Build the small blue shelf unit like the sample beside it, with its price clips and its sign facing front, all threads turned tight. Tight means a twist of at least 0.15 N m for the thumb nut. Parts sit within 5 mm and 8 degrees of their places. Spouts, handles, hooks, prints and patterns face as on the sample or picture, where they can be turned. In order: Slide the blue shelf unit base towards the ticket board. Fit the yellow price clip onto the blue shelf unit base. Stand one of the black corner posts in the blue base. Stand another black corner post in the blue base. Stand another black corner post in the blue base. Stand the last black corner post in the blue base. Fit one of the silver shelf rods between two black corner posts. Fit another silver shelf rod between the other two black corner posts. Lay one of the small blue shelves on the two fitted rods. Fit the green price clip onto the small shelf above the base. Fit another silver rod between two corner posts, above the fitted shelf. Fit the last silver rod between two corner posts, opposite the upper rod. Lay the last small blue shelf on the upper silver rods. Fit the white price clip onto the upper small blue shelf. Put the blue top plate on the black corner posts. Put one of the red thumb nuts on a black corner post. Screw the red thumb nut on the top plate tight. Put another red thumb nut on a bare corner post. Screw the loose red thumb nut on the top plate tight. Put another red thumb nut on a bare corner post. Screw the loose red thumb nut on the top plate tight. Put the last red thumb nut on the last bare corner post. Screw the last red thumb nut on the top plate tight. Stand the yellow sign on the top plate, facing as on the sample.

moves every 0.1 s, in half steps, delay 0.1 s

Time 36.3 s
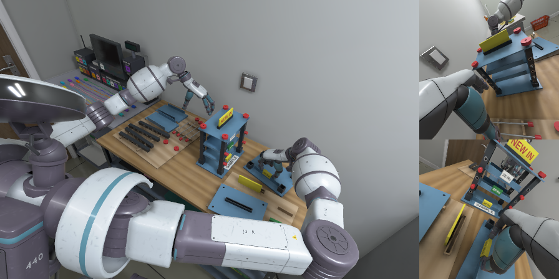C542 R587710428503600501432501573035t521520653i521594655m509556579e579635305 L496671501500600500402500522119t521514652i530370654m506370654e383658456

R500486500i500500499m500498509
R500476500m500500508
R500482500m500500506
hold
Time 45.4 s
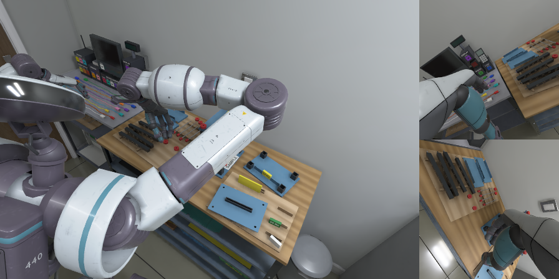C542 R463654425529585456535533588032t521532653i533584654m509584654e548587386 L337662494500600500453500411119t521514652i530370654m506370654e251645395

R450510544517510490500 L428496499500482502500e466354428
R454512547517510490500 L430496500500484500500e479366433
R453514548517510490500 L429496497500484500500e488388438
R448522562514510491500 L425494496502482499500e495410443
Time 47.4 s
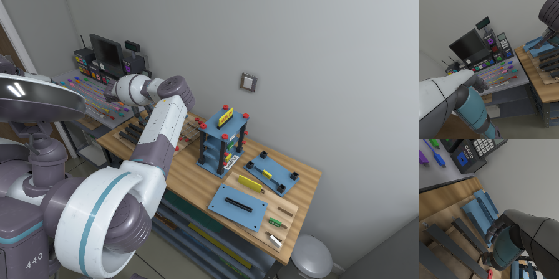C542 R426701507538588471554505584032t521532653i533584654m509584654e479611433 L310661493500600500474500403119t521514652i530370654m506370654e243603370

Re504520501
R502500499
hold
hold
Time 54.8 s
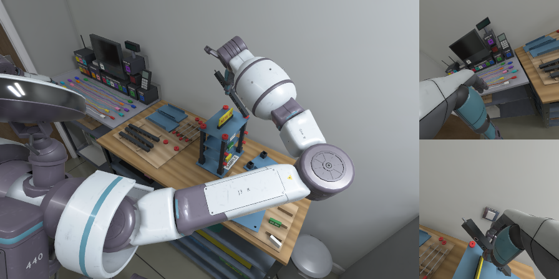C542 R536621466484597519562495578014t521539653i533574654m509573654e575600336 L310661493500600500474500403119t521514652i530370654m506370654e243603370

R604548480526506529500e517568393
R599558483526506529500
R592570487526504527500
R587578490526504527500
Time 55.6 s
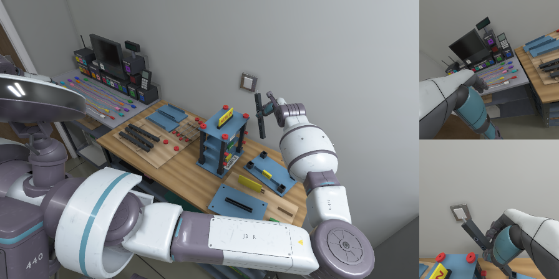C542 R574649462452570552569494572015t521539653i533574654m509573654e578624300 L310661493500600500474500403119t521514652i530370654m506370654e243603370

R560578498520504521500
R548566499515504516500
R539558501513504513500
R533556500512502511500
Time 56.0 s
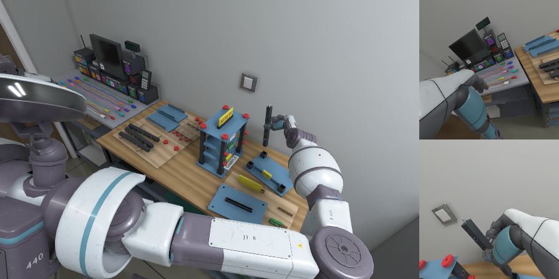C542 R586664462444555562572495570014t521539653i533574654m509573654e578627297 L310661493500600500474500403119t521514652i530370654m506370654e243603370

R527556500508502508500
R521550499506502508500
R511530498503502505500
R502510499
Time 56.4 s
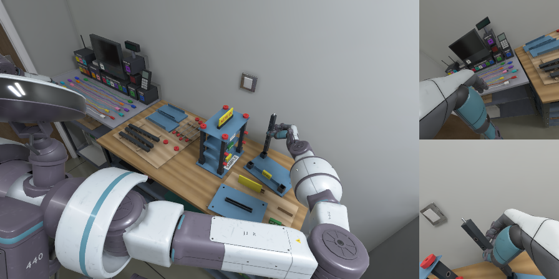C542 R591675462441547566573496568014t521539653i533574654m509573654e578629299 L310661493500600500474500403119t521514652i530370654m506370654e243603370

hold
R500498500
hold
hold
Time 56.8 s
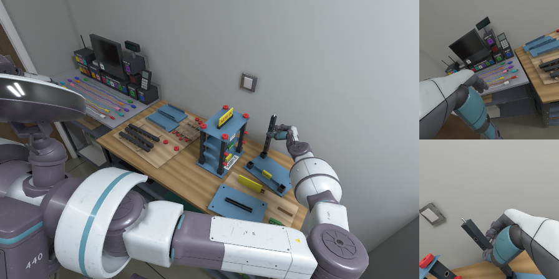C542 R591675462441547566573496568014t521539653i533574654m509573654e578629299 L310661493500600500474500403119t521514652i530370654m506370654e243603370

hold
hold
R500504498501498504500
R502510499502496509500
R504514499
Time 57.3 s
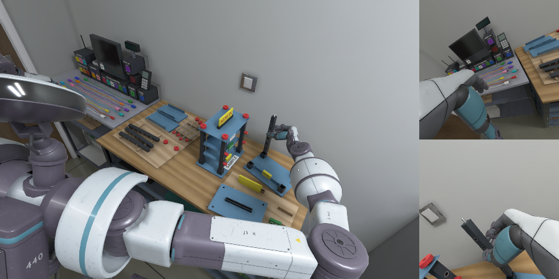C542 R591675462441546566573496568014t521539653i533574654m509573654e578629299 L310661493500600500474500403119t521514652i530370654m506370654e243603370

R502518500501500504500
R500518500
R500516500
R500510500t501513496i500495498
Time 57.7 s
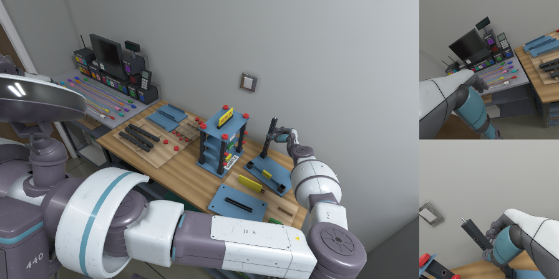C542 R592679462438544566572499569014t521539653i533574654m509573654e578630300 L310661493500600500474500403119t521514652i530370654m506370654e243603370

hold
hold
hold
hold
hold
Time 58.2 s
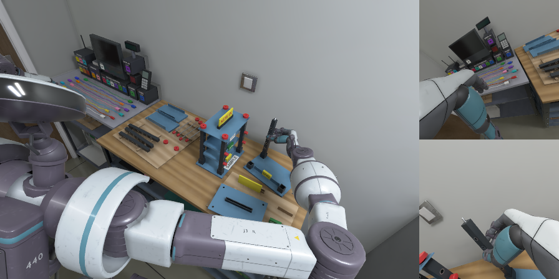C542 R592680462438544566572499569014t521539653i534574654m509573654e578630301 L310661493500600500474500403119t521514652i530370654m506370654e243603370

hold
R500508500
R500516500
R500520500
R500518500
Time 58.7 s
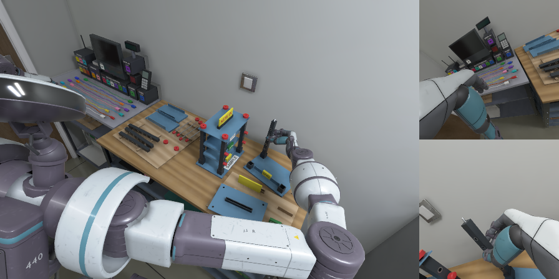C542 R592682462438544565572499569014t521539653i534574654m509573654e578631301 L310661493500600500474500403119t521514652i530370654m506370654e243603370

R498520500
R500518500
R500510500
hold
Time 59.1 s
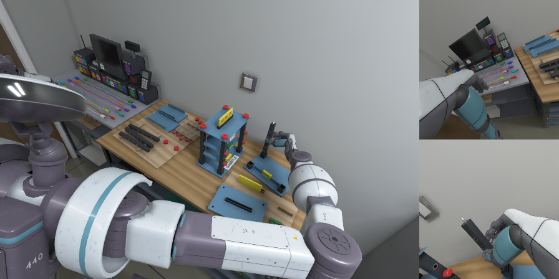C542 R592686462438544565572499569014t521539653i534574654m509573654e578633302 L310661493500600500474500403119t521514652i530370654m506370654e243603370

hold
Rt501512497i499496499
Rt500505499i500498500m500497499
Rt500499500i500501500m500501500
hold
Rm500501500
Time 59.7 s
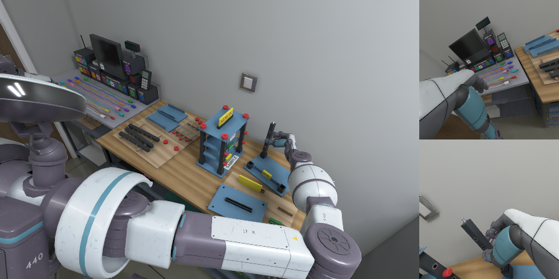C542 R592686462438544566572499569016t521538653i534575655m509574654e578634302 L310661493500600500474500403119t521514652i530370654m506370654e243603370

Rt500499500i500501500
Rt500498500i500502500m500502500
Rt500494500i500506500m500507500
Rt500493500i500508500m500510500
Rt500496500m500508500
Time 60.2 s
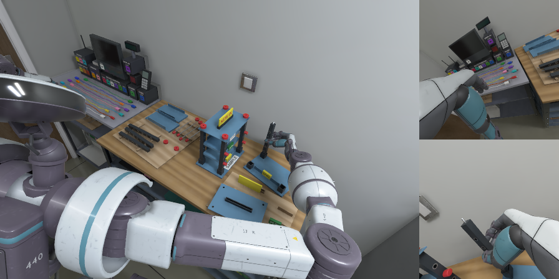C542 R592686462438544566572499569022t521535653i534577654m509577654e578634302 L310661493500600500474500403119t521514652i530370654m506370654e243603370

Rt500499500i500504500
hold
hold
hold
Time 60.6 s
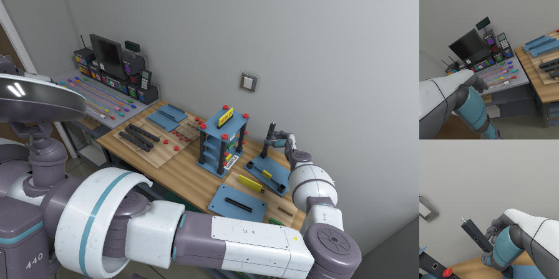C542 R592686462438544566572499569033t521531653i534584654m509585654e578634302 L310661493500600500474500403119t521514652i530370654m506370654e243603370

hold
hold
hold
hold
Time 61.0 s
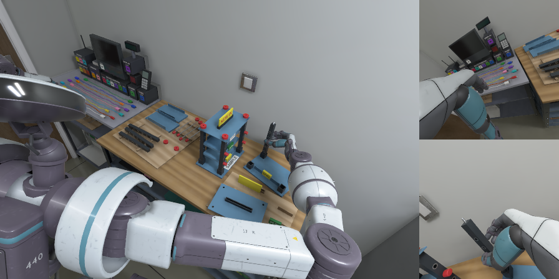C542 R592686462438544566572499569033t521531653i534584654m509585654e578634302 L310661493500600500474500403119t521514652i530370654m506370654e243603370

hold
hold
hold
hold
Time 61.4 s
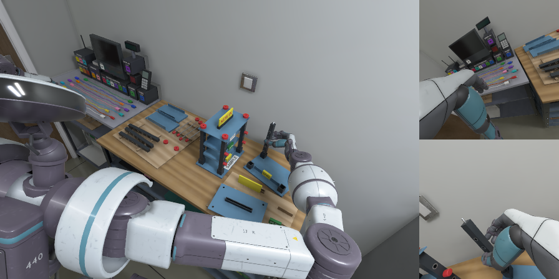C542 R592686462438544566572499569033t521531653i534584654m509585654e578634302 L310661493500600500474500403119t521514652i530370654m506370654e243603370

hold
hold
R508498492t500501500m500499500
R514494483
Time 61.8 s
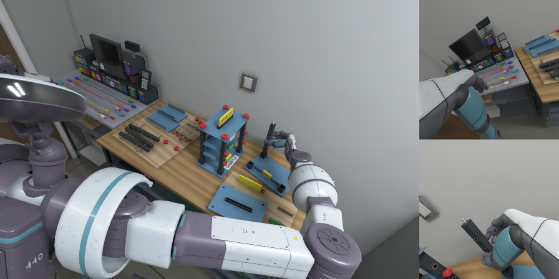C542 R592686462438544566572499569033t521531653i534584654m509585654e578634302 L310661493500600500474500403119t521514652i530370654m506370654e243603370

R518494478
R518494478
R520494478500498500500
R517476465500494502500
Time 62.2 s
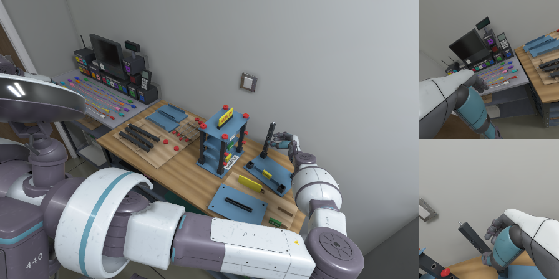C542 R595685457438544566572499569032t521532653i534584654m509584654e578633298 L310661493500600500474500403119t521514652i530370654m506370654e243603370

R512452449497490503500
R490430446494482507500
R466418453491476512500
R450414461488472514500
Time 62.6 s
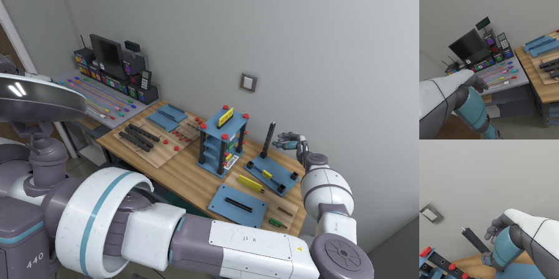C542 R596676448433543560567502574032t521532653i534584654m509584654e577628292 L310661493500600500474500403119t521514652i530370654m506370654e243603370

R447412465489472512500e496468483 Le500502500
R447412465489472512500
R443408462487470511500
R443404462487470509500
